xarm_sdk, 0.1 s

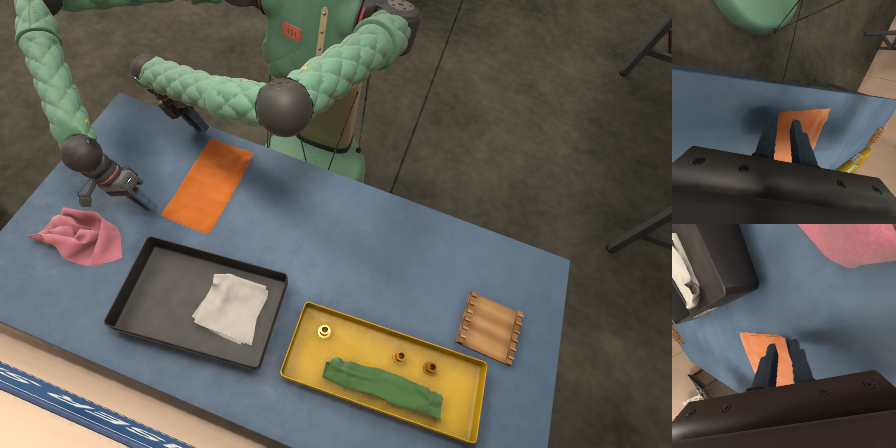R 774 -206 46, 0 57 -82, 1 -82 -57, 19. L 479 -210 45, 0 57 -82, -1 82 57, 19. Base. Camera 1150 373 1089, -45 -8 -89, -35 93 9
right.set_servo_cartesian([774.0, -206.0, 46.0, -145.0, -0.1, 0.5])
right.set_gripper_position(143)
left.set_servo_cartesian([478.6, -209.9, 45.2, 144.9, 0.2, -179.4])
left.set_gripper_position(143)
base.move(0.0, 0.0, 0.0)

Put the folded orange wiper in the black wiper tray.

right.set_servo_cartesian([777.8, -221.8, 65.2, -145.9, 0.3, -0.5])
left.set_servo_cartesian([474.2, -223.2, 64.7, 145.8, -0.3, -180.4])
